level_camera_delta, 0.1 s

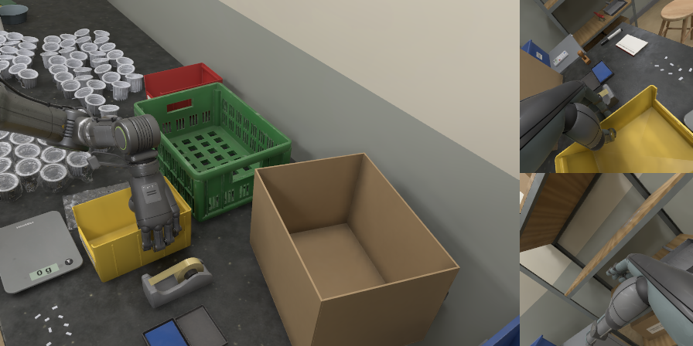R -93 718 -185, 97 9 24, 25 -4 -97, 114, tips 18 -13 147, 25 124 148, 5 125 149, -15 125 145, -33 123 122. L -211 778 729, -14 97 18, -47 -22 85, 21, tips 18 -37 148, 25 -75 149, 5 -76 149, -15 -76 145, -33 -78 130. Camera 875, 4 62 78, 100 -6 0

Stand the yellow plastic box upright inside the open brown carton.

R500500500500500500500 L500500500500500500492t500497500i500504500m500504500r500504500l500505500
